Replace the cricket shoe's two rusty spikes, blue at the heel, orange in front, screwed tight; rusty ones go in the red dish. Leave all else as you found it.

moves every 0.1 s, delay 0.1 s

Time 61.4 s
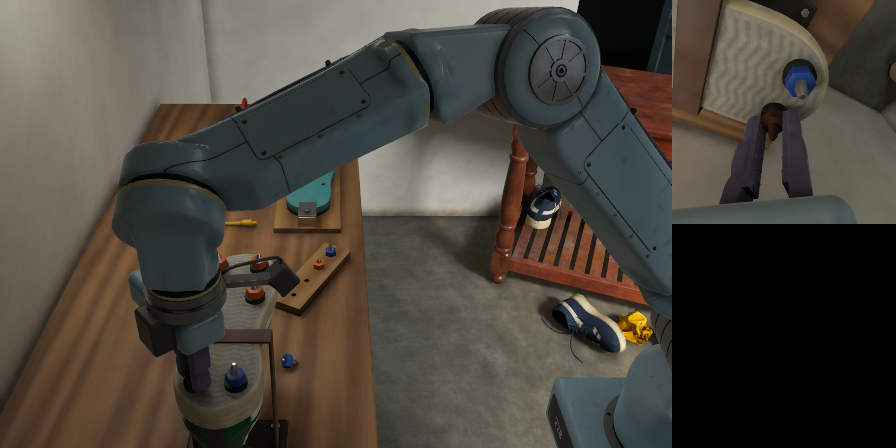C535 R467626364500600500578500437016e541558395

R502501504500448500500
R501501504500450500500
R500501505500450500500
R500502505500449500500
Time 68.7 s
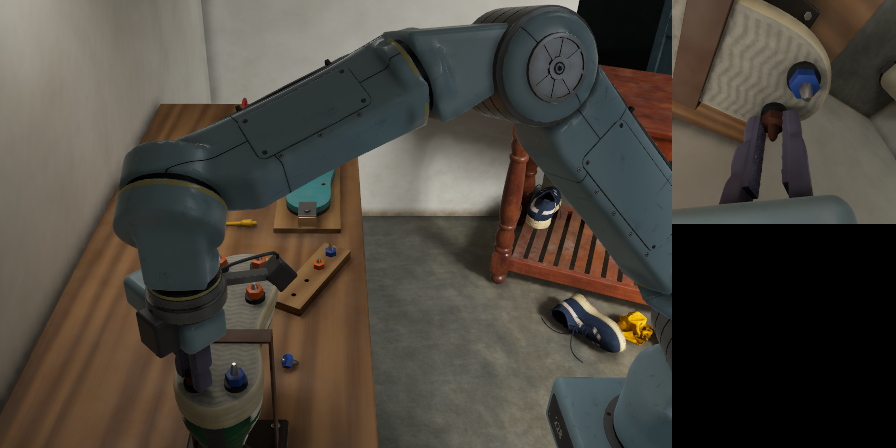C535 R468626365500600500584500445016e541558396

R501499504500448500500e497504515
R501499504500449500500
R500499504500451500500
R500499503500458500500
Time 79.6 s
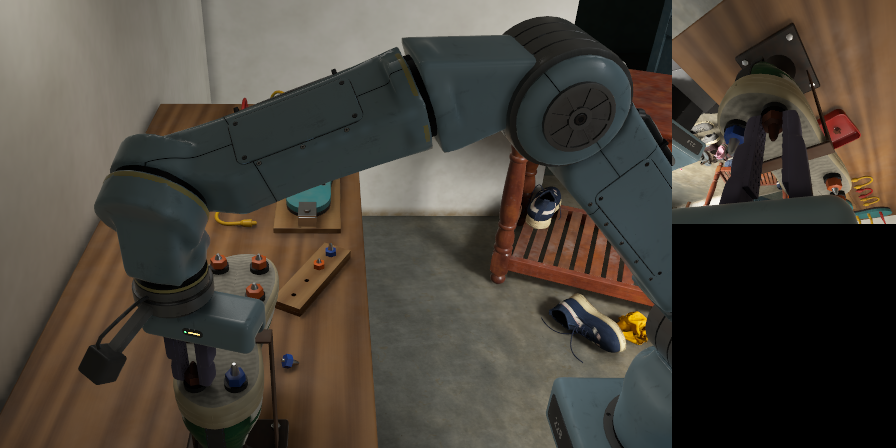C535 R464626366500600500401500513016e542558380

R501499497500447500500
R502499497501445500500e498500513
R503499497501446500500
R503499498500445500500
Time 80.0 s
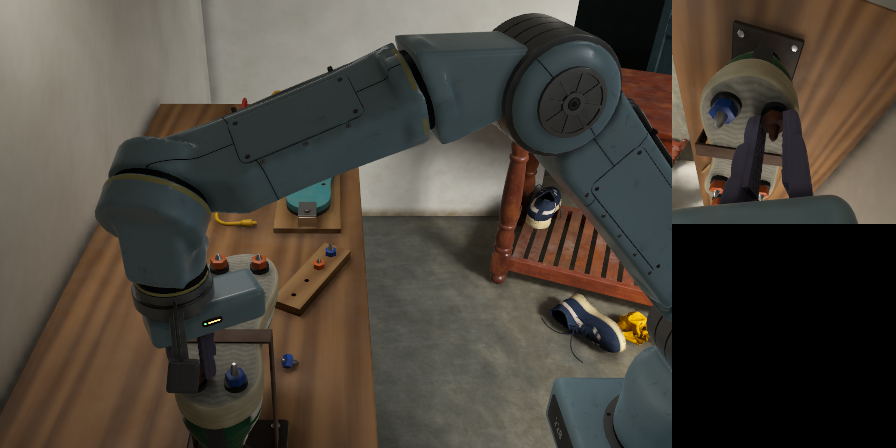C535 R464626365500600500422500437016e542558385

R503499498501446500500
R504499499501446500500
R504499500500446500500
R504499500500446500500
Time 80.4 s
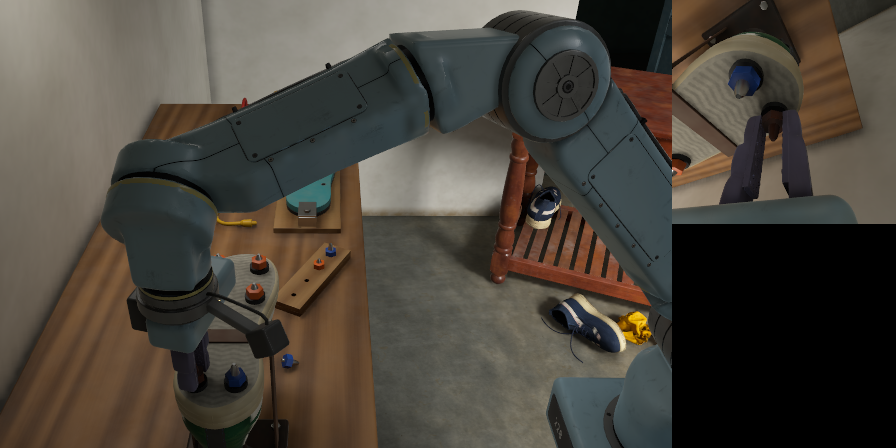C535 R466626364500600499494499400016e541558390

R504499501501446500500
R504499502501447501500
R503499502500448501500e499501515
R503499503500448500500
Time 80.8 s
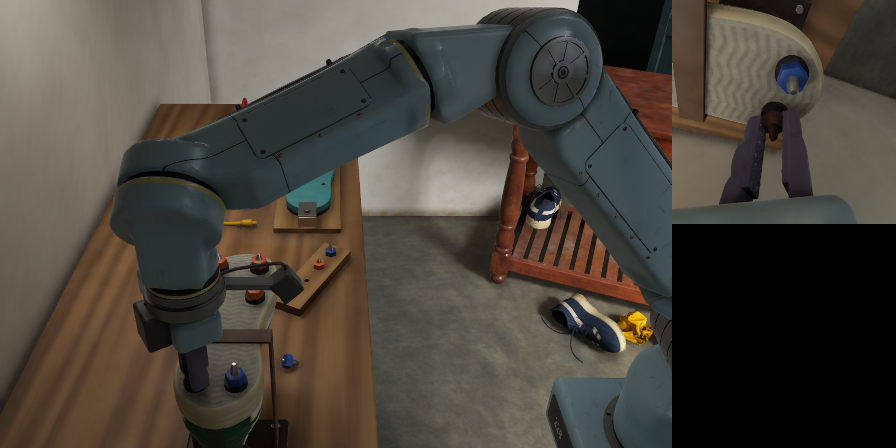C535 R467626364500600500568500427016e541558395

R502499503500448500500
R502499503501448501500
R501499503500448501500
R500499503500448500500
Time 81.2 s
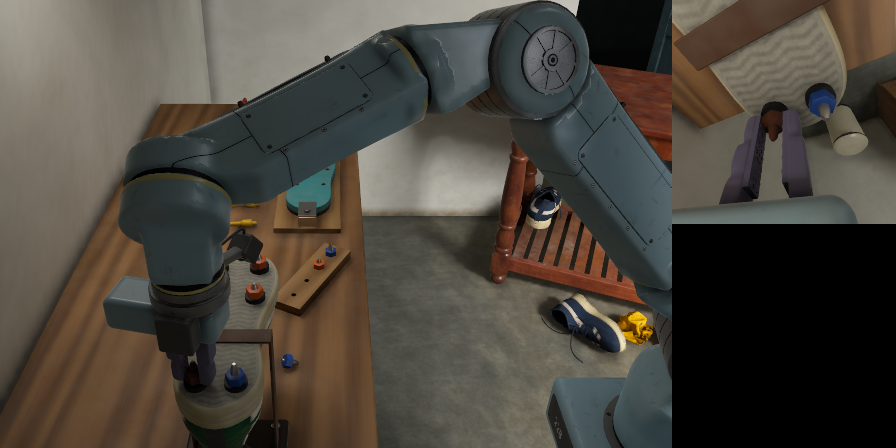C535 R468626366500600500600500498016e540559400

R500499503500455500500
R500499502500464500500
R500498501500479500500
R500497501500491500500
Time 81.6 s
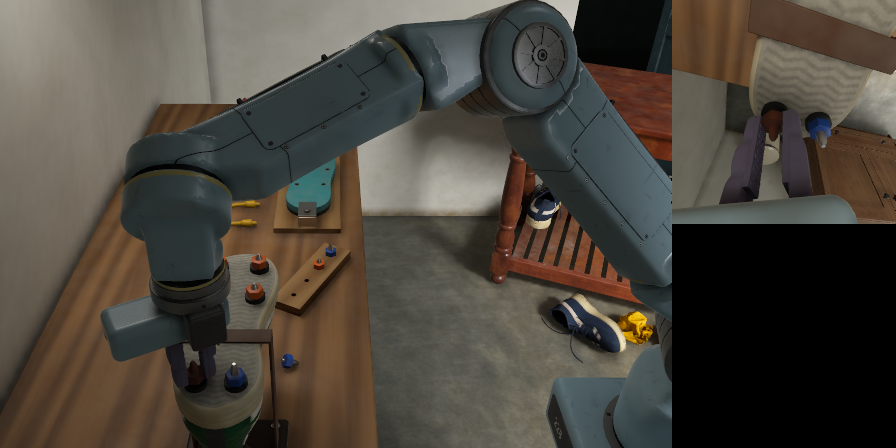C535 R468626367500600500583500556016e539560403

R500498500
R500499500
hold
hold
R500499501
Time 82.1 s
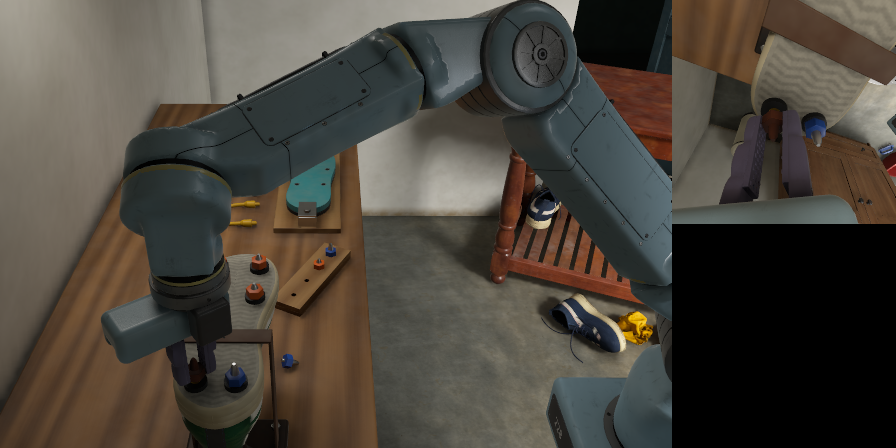C535 R468625367500600500581500559016e540560403

R499490502
R498481507
R494478519499501500500
R489483533499502499500e498504514
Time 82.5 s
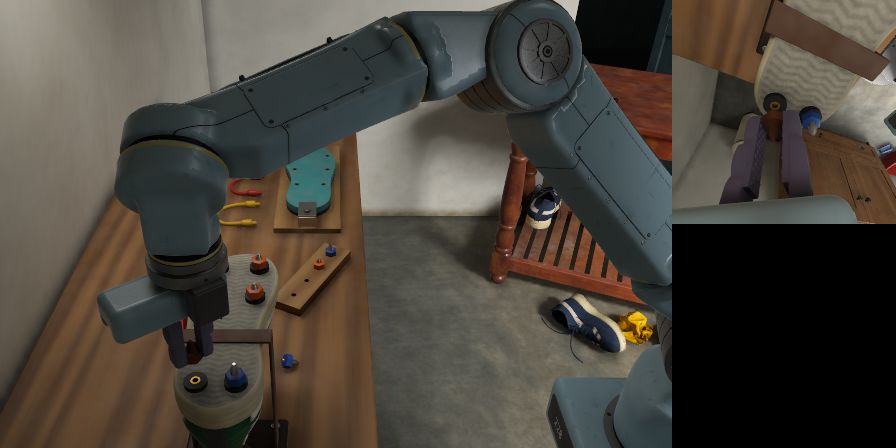C535 R467618371500600499581500558016e541559403

R484490545499502498500
R482497548499502498500
R480503550499503499500
R481508550499503499500
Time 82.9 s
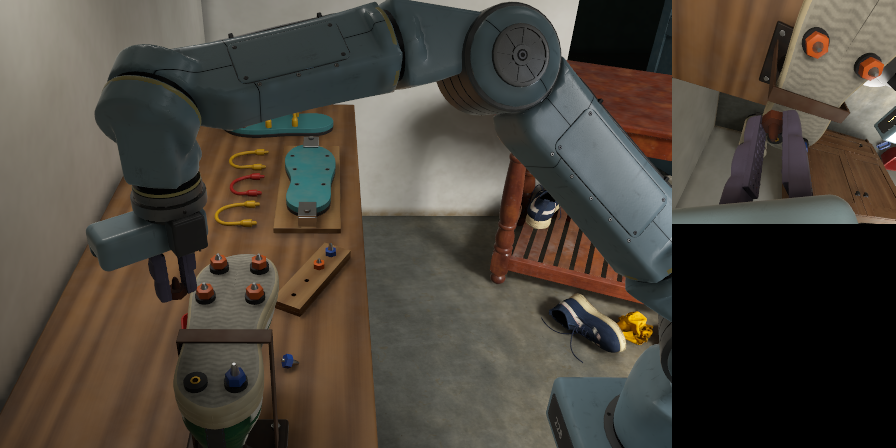C535 R459616391502600497583500555016e537565411

R482513549499503498500
R483517549498503498500
R486523547498503498500
R490529545499503498500
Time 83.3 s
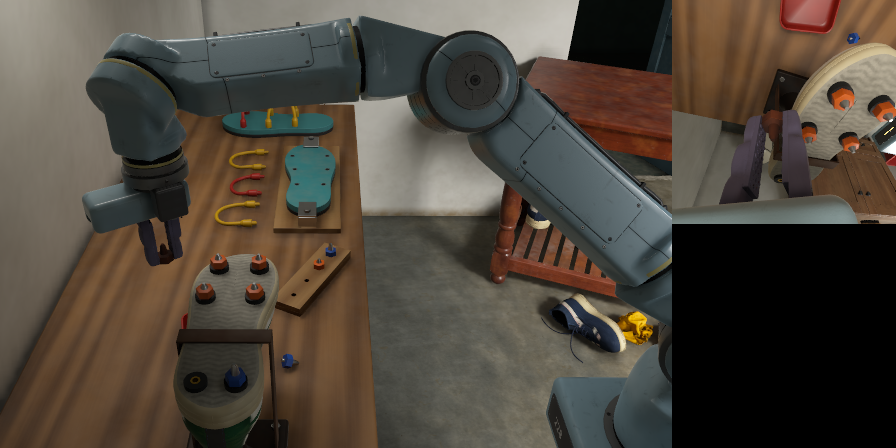C535 R452623413505600494586499551016e530575419

R494534540499503498500
R498539536499503498500
R504544530499503499500e500517527
R509546523499503499500
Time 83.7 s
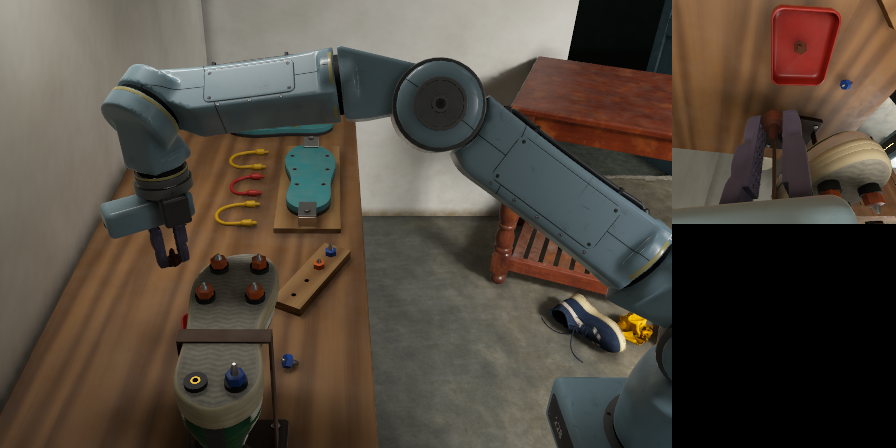C535 R451640428508599492588497547016e528584428

R514547519498502499500
R515545513498502499500
R513534507499502499500
R510523503500501499500
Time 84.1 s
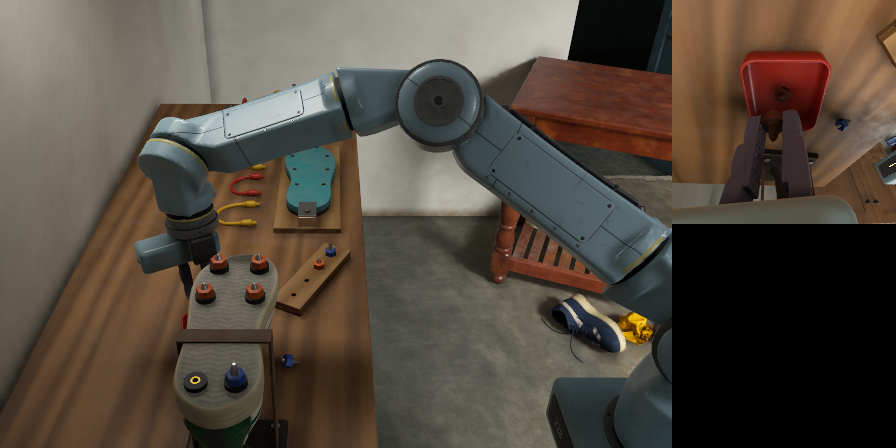C535 R457659435509599490590496544016e531588438

R507514501
R505510501
R502505501
hold
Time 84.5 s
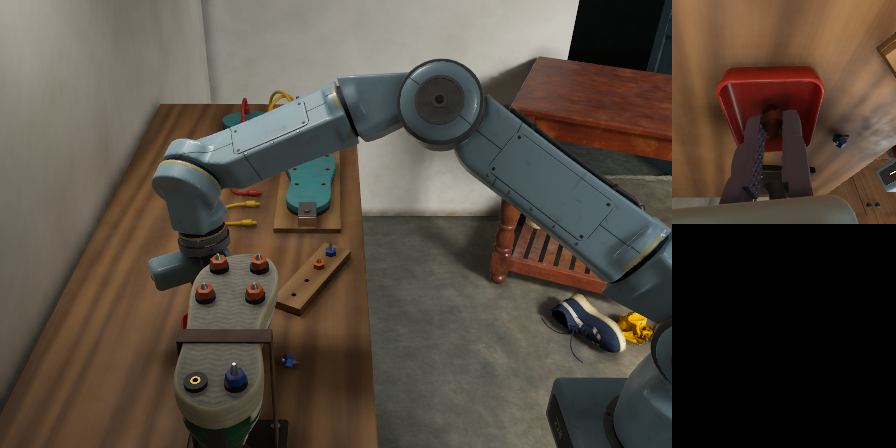C535 R459664435510599490590496544016e531588439

R500500500
hold
R500501500
R500507499
R500514499
R500516499
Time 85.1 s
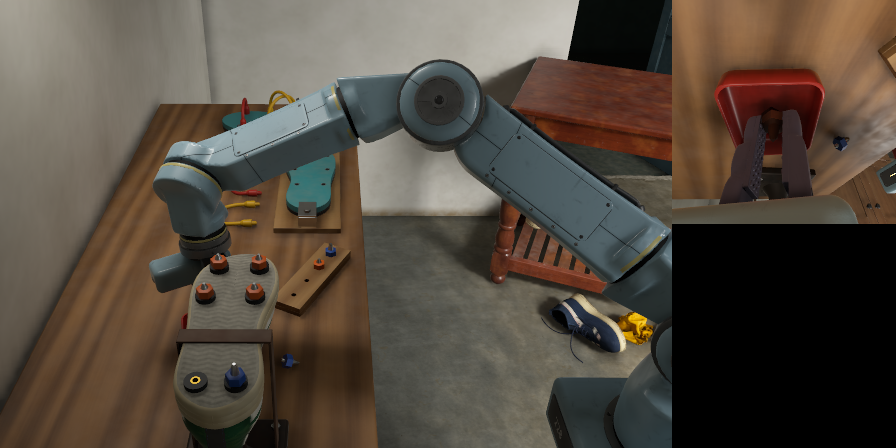C535 R459666435509599490590496544016e531589440

R500514499
R500510500
R500506500
hold
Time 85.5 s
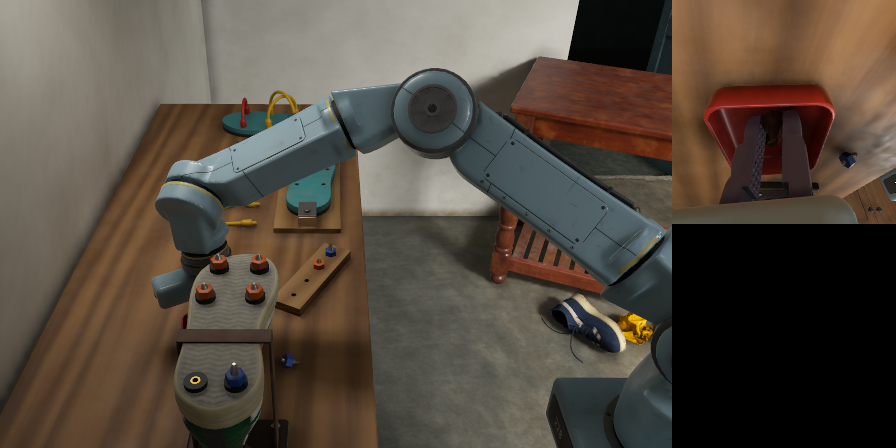C535 R459671435509599490590496544016e530591440

R500501500
hold
hold
R500500500500500500510
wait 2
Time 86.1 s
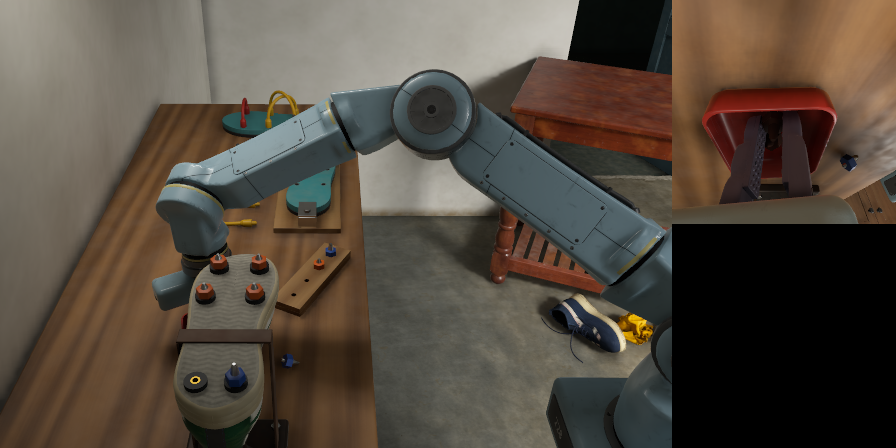C535 R459672435509599490590496544019e530592440

hold
R501500501
R503500502
R503493502
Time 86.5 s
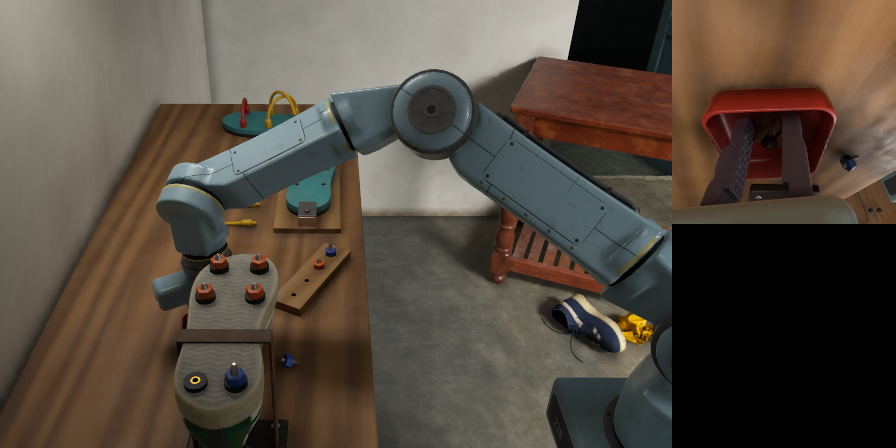C535 R459672435509599490589496544026e530591441

R501479501
R505470504500502500500
R513470513501504500500
R524474525502507501500
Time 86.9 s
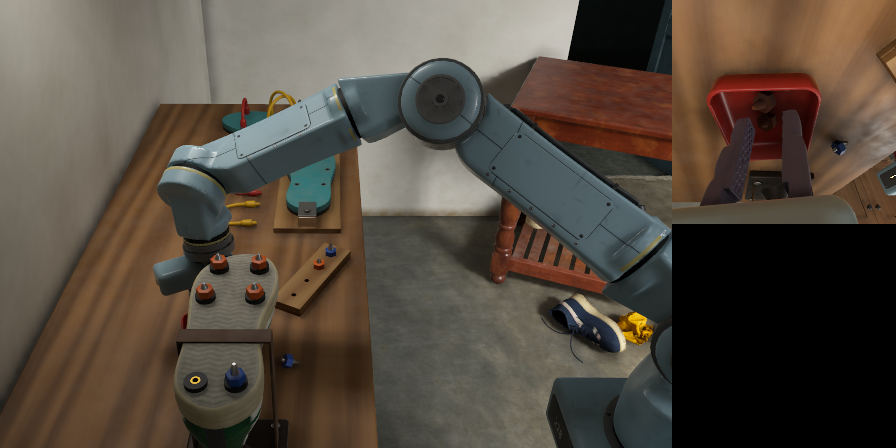C535 R461663436509599490590496543026e535584440

R533480533503510502500e534473517
R538487538503511502500e537476518
R540494541504512502500e537479517
R539499540504512501500e534483514
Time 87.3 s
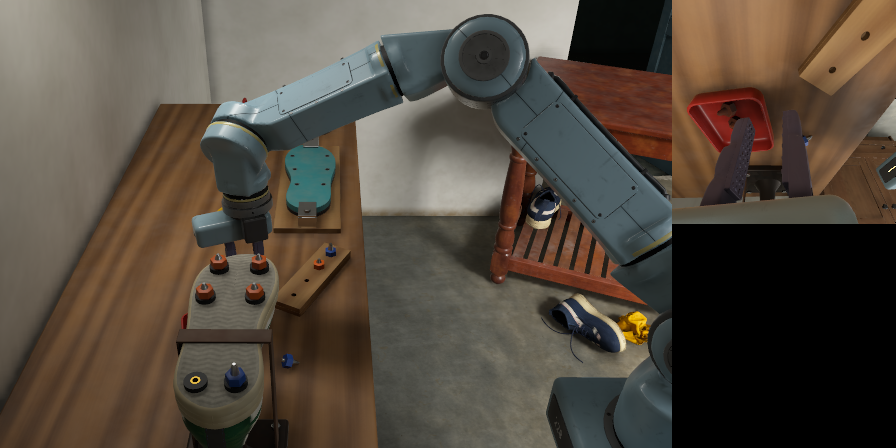C535 R476655452505600494596497528026e551573448

R540503540503512502500
R540508540503512502500
R539513539503511502500
R531516531502508502500
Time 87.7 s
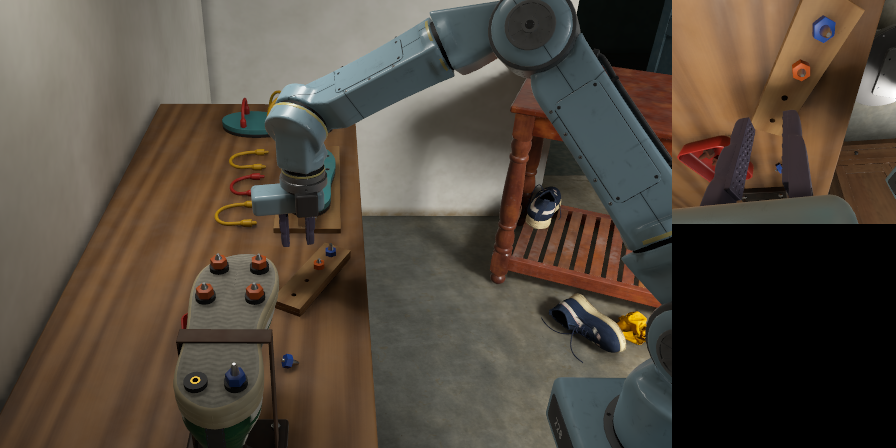C535 R494657469501600498599499510026e564568453

R523517522501505501500
R513513513501503500500
hold
R501501501500500500500
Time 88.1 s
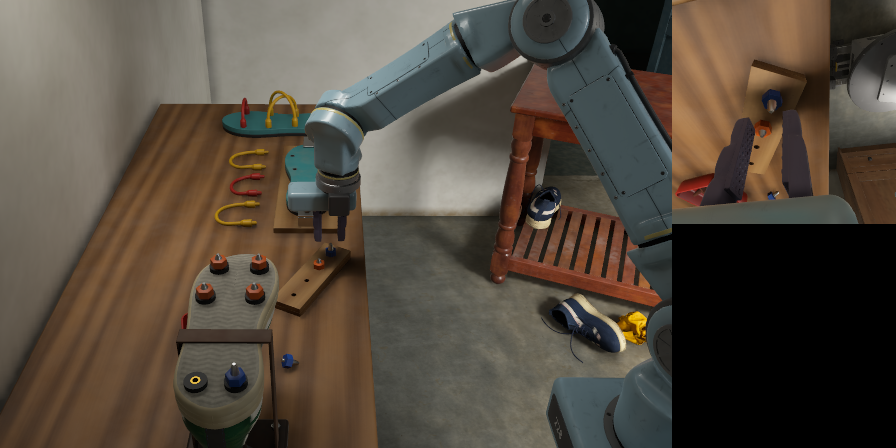C535 R502663477500600500600500503026e568569456

hold
hold
R499506499
R499512499
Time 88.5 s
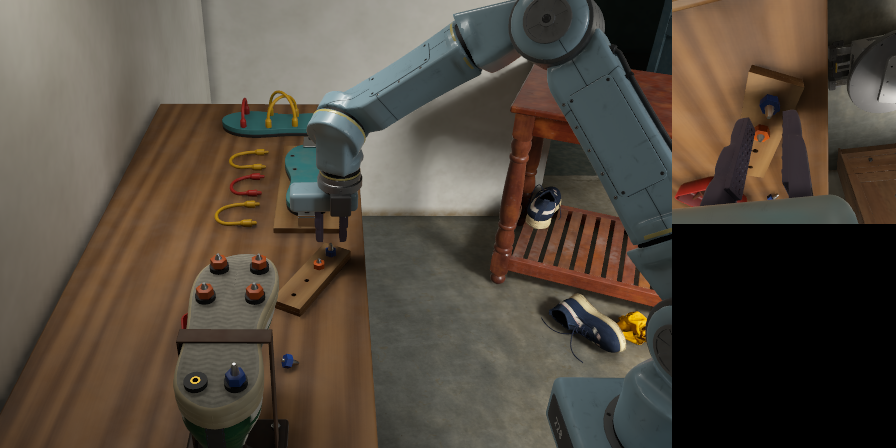C535 R502664477500600500600500503026e568569457

R500514499
R500511499
R500508500
R500506500500499500492
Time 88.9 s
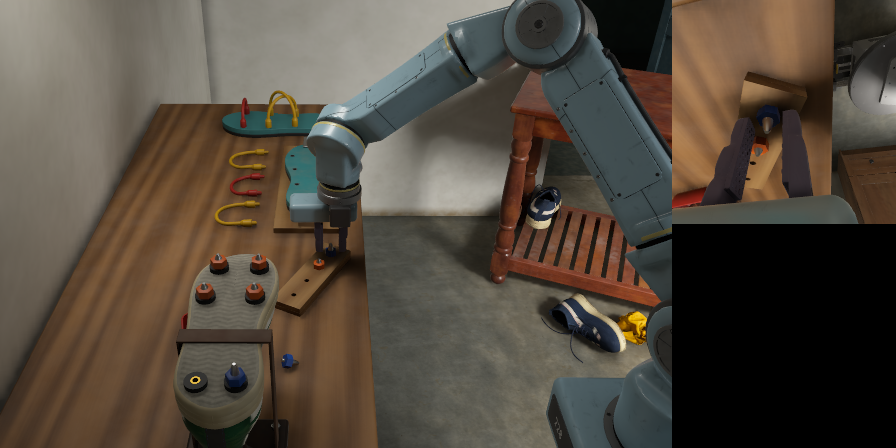C535 R502669477500600500600500503026e566572458

R498503500
R496500500500500500477
hold
R499500500
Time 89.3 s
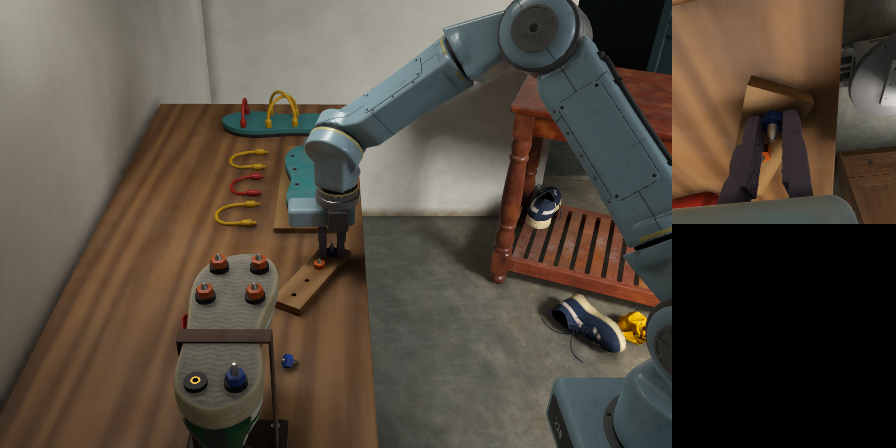C535 R501670477500600500600500504016e565572458

hold
hold
hold
R499488498500499500500
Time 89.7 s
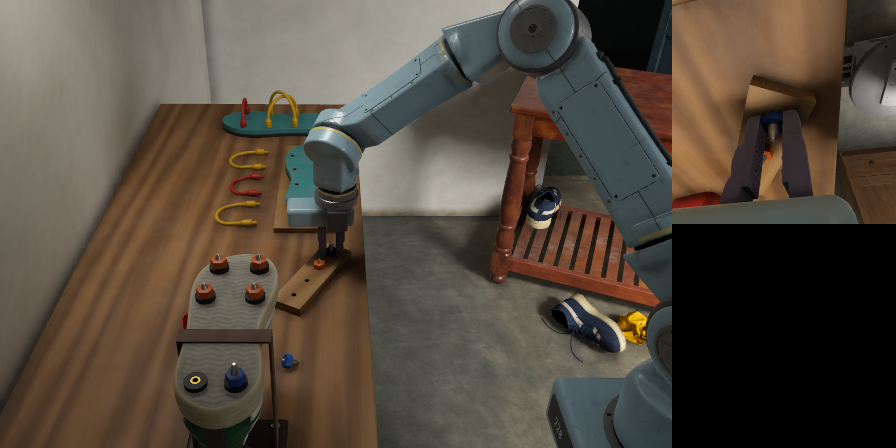C535 R501670477500600500600500504016e565573458

R499474495500497500500
R496462486500493500500
R493457476500490500500
R490455466500487500500
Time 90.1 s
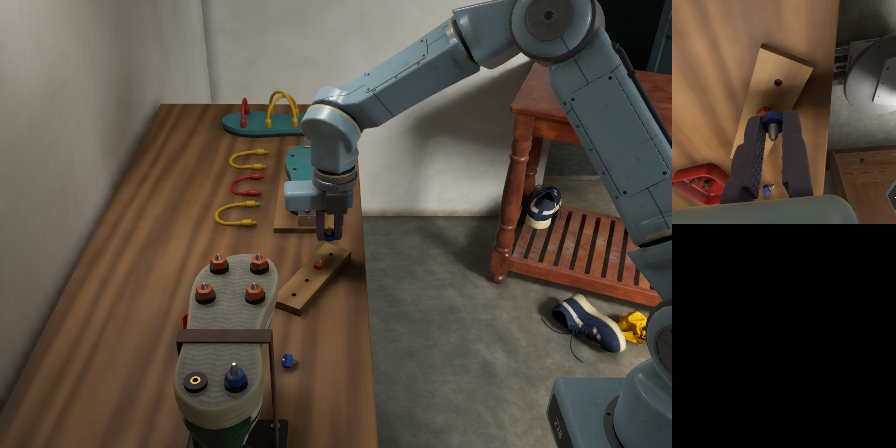C535 R499655471500600500599500513016e568565452

R490458462500485500500
R488461460500483500500
R487462458500482500500e501486481
R487466457500481499500
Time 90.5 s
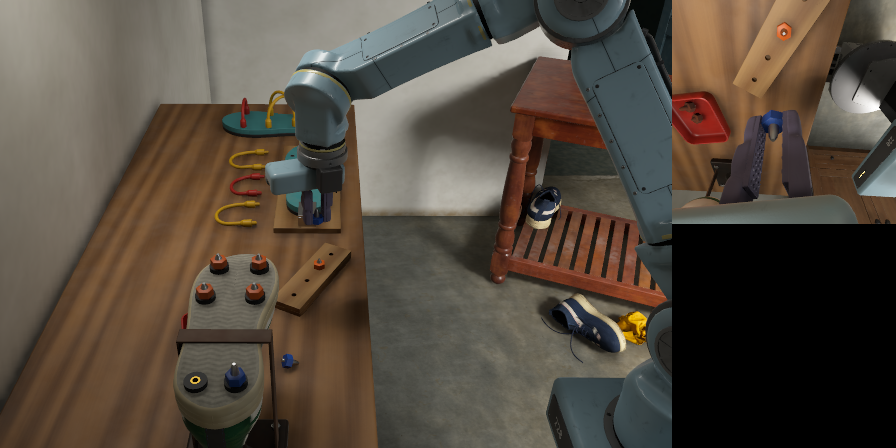C535 R494637453499600500592500538016e569556442

R487468456499480499500
R486469453499480500500
R485472451500479500500
R484475450500479500500
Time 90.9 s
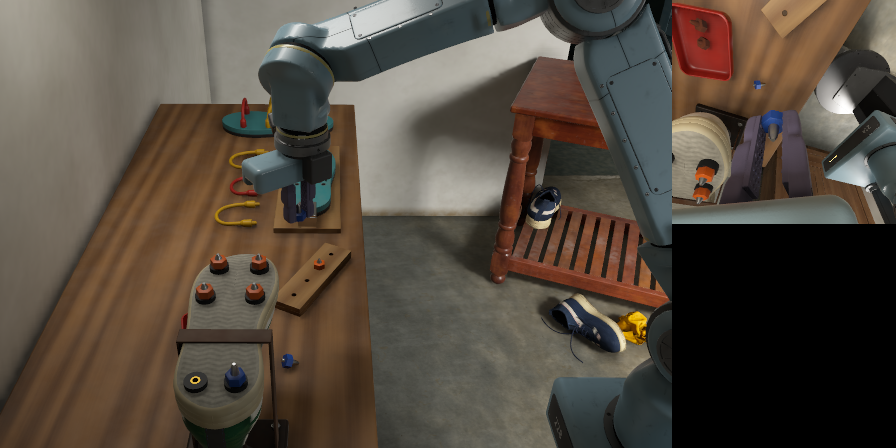C535 R488624433500600500576500565016e567552433

R483479450500479500500
R483482448500479500500
R483485446500480500500
R482489446499480500500e477507486
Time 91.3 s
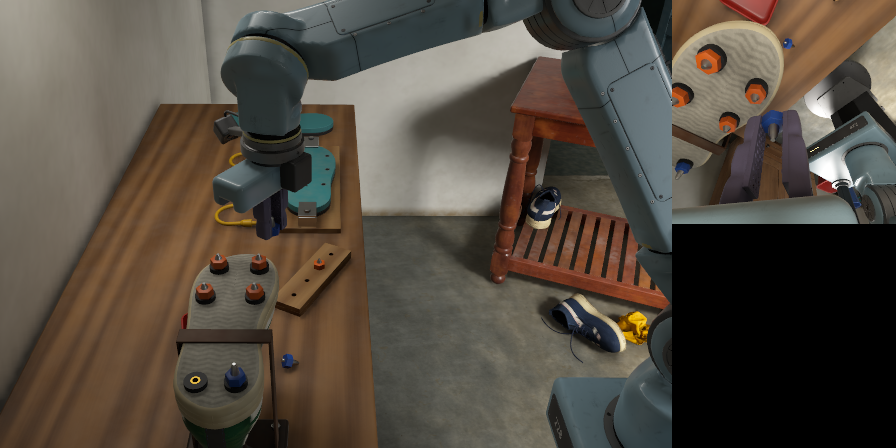C535 R481615410500600500552500585016e560552425

R482493445500480500500e474510485
R482499446500482500500
R482504445500483500500
R481511445500483500500
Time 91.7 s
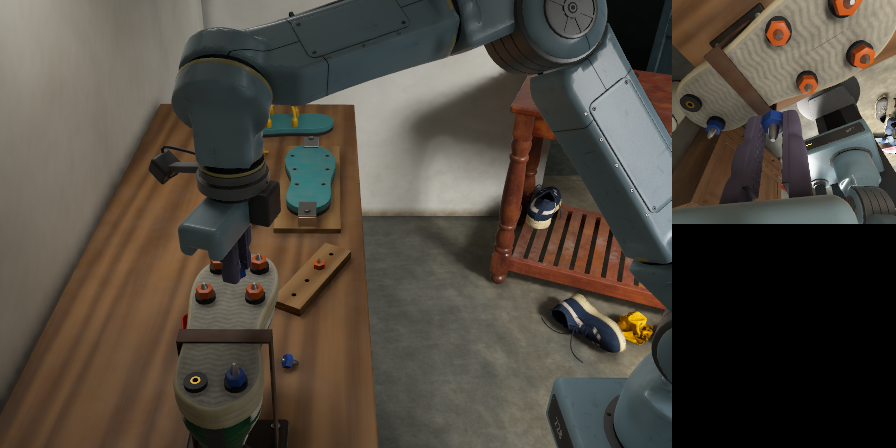C535 R473614386500600500526500597016e548557417

R482516449500485500500
R486517461500489500500
R491516473500493501500
R496510488500497501500
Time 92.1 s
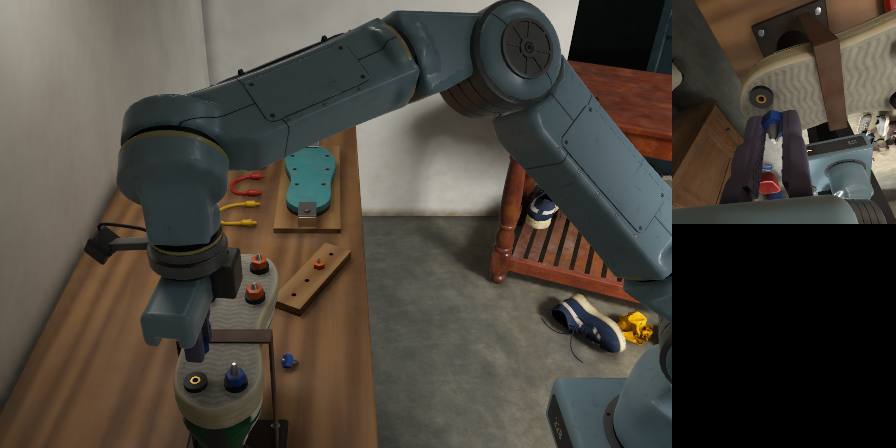C535 R467621368500600500508500600016e537564408

R499503497499499500500
R500500500
R500500500500500500500
R500501500
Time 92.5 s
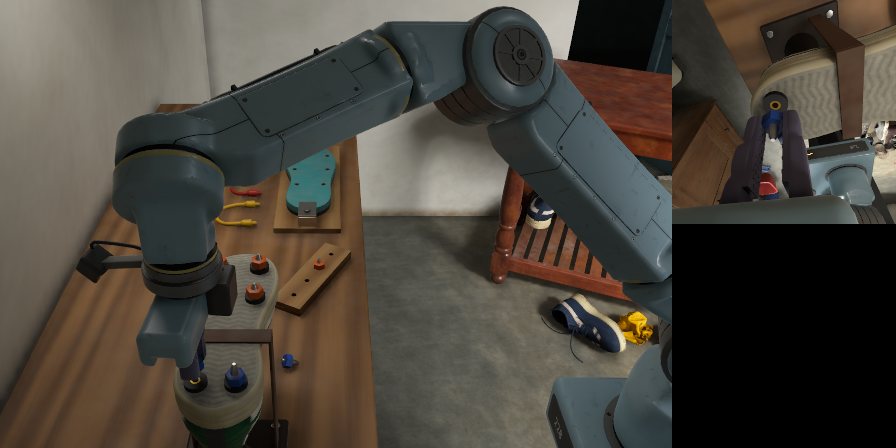C535 R466622367500600500507500600016e537564408

R500505501
R499509501
R499509500
R500507499500502500500
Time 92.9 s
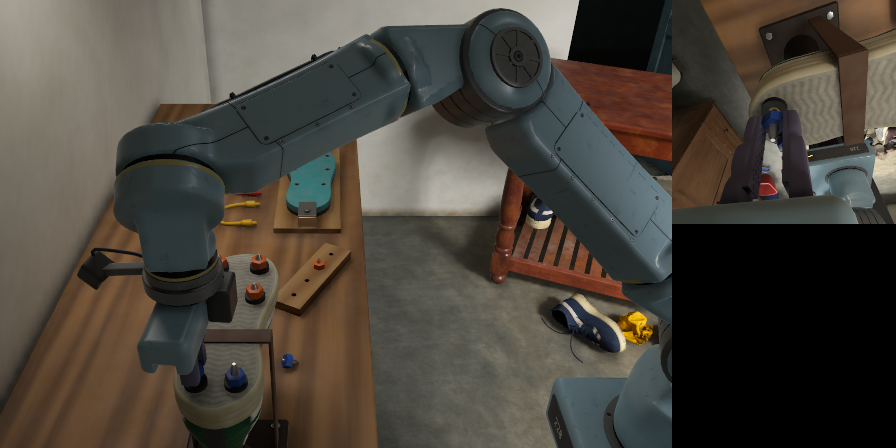C535 R466625368500600500507500600016e536565409

R502503500500513500500
R502500500500527500500e502497499
R503501499500539500500
R503501498500545500500
